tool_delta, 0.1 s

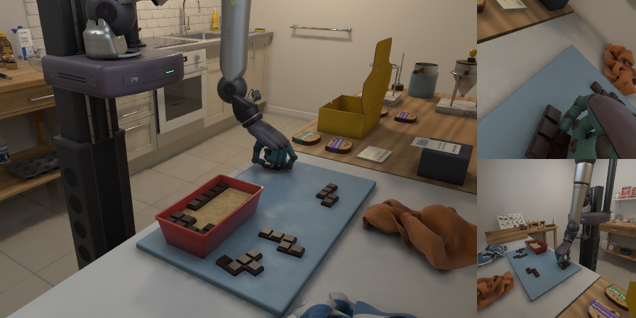R 97 434 926, 0 100 0, 92 0 -39, 26, tips 15 18 107, 17 75 108, 6 44 69, -10 40 61, -21 40 55. Base. Camera 450, 0 40 92, 100 -1 0

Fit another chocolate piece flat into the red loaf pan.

R500500482500500500485t501507498i501494498m500500498r500500498l500500499 B500500500
